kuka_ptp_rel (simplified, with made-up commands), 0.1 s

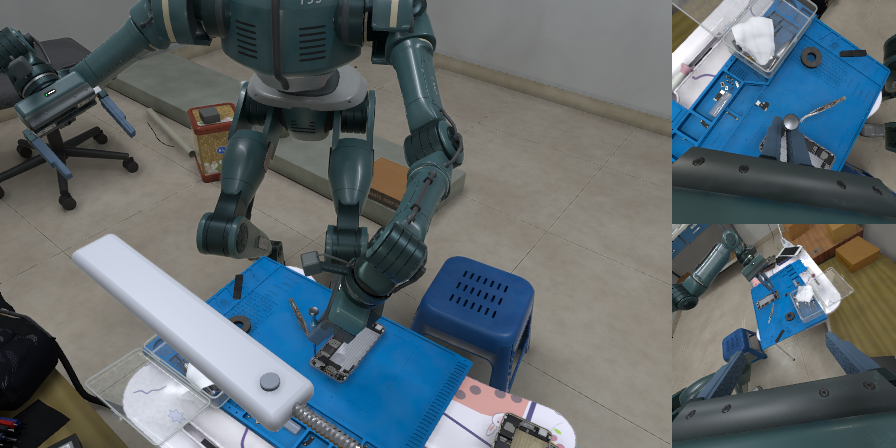R joints 21 52 3 117 -84 84 -13, 435 -238 755, 34 72 -60, 78 -57 -24, 110. L joints 60 17 -37 46 69 -92 -82, 602 150 569, -5 -49 -87, -99 11 0, 9. Torso joints 99. Camera 1133 235 1196, -78 -9 -61, -13 99 2

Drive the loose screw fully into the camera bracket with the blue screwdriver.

L: PTP_REL {A1 -3.25, A2 1.77, A3 1.12, A4 6.82, A5 -1.95, A6 2.51, A7 10.22}
L: GRIP(0.0)
